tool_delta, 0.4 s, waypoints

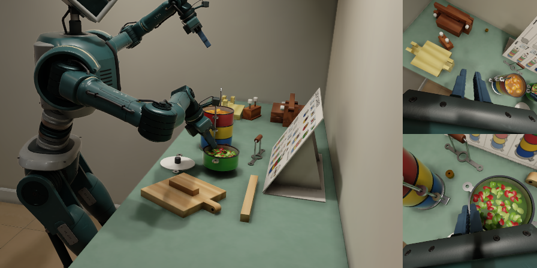R 58 510 1394, 49 83 28, 48 1 -88, 4. L 35 231 1819, 60 80 4, 6 1 -100, 16. Base. Camera 590, 1 32 95, 100 -4 0

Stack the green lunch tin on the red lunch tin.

R646475437501501495496 L500500500 B500500500
